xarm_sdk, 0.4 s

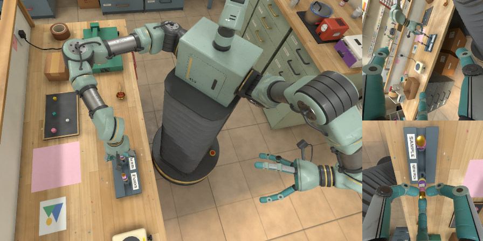R 500 -107 155, 0 -1 -100, 30 -95 1, 16, tips 0 -16 132, 14 8 132, -14 8 133. L 329 353 382, 38 -79 -48, -89 -18 -41, 142, tips 0 82 147, 71 -41 147, -71 -41 147. Base. Camera 660 190 1037, -44 -19 -88, -57 81 11
right.set_servo_cartesian([499.6, -107.1, 154.8, 179.7, 0.2, 17.7])
right.set_gripper_position(96)
right.move_thumb(0.0, -16.1, 132.3)
right.move_index(13.9, 7.7, 132.4)
right.move_middle(-14.0, 8.0, 132.7)
left.set_servo_cartesian([329.4, 353.0, 381.8, -139.7, -50.5, -111.8])
left.set_gripper_position(850)
left.move_thumb(0.0, 82.0, 146.6)
left.move_index(71.1, -41.0, 146.5)
left.move_middle(-71.1, -41.0, 146.5)
base.move(0.0, 0.0, 0.0)

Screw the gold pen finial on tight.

right.set_servo_cartesian([499.5, -107.6, 155.4, 180.0, 0.2, 59.2])
right.set_gripper_position(35)
right.move_thumb(0.0, -11.1, 132.2)
right.move_index(9.9, 5.7, 132.3)
right.move_middle(-8.5, 4.7, 132.7)
left.set_servo_cartesian([329.4, 352.7, 381.9, -139.6, -50.5, -111.8])
